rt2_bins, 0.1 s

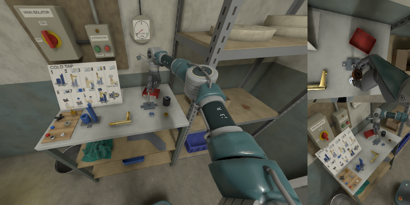R 667 -170 132, -52 44 -73, 58 -45 -68, 27, tips 15 24 124, 24 66 126, 5 65 125, -10 41 59, -21 39 53. Camera 135 -29 524, 71 -23 -67, -31 -95 0

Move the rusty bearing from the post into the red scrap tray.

0 128 127 132 128 128 128 223 128 130 126 128 127 127 128 127 127 128 128 128 128 128 128
